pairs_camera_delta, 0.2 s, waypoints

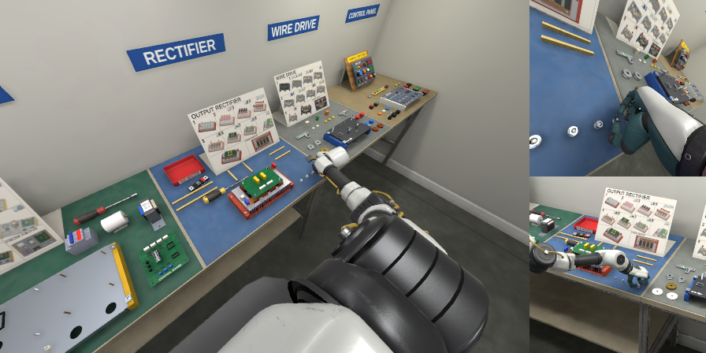R 269 -39 963, 1 60 80, 1 -80 60, 8, tips 17 31 106, 18 64 108, 7 44 72, -10 42 62, -22 40 57. Base. Head -39 48. Camera 698, 0 -67 -75

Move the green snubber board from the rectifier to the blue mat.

position x=+0 y=-12 z=-13 rotation rx=+0.0 ry=+0.0 rz=+0.0 grip=+1 thumb thumb_x=+0 thumb_y=+0 thumb_z=+0 index index_x=+0 index_y=+0 index_z=+0 middle middle_x=-1 middle_y=+0 middle_z=+2 ring ring_x=+0 ring_y=+0 ring_z=+1 little little_x=+0 little_y=+0 little_z=+2 | base forward=+0 left=+0 turn_left=+0.0
